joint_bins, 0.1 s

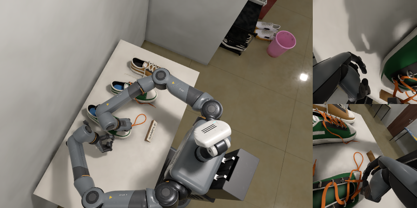R joints 78 27 -82 76 -85 103 20, 452 -2 92, 11 12 -99, -71 -68 -17, 0, tips 17 39 108, 24 52 110, 6 45 64, -14 43 56. L joints 70 51 -89 75 -61 90 -80, 447 89 83, -62 -66 -42, 15 -63 76, 4, tips 17 -32 107, 25 -61 109, 6 -44 75, -13 -40 67. Torso joints 658. Base. Camera 238 274 1452, 8 -35 -93, -86 -50 11

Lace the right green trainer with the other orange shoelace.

130 128 124 136 119 124 140 0 128 128 128 128 128 128 128 128 128 128 128 128 128 128 128 128 128 128 128 10 128 128 128 128 128 128 128 128 128 128 128 128 128 128 128 128
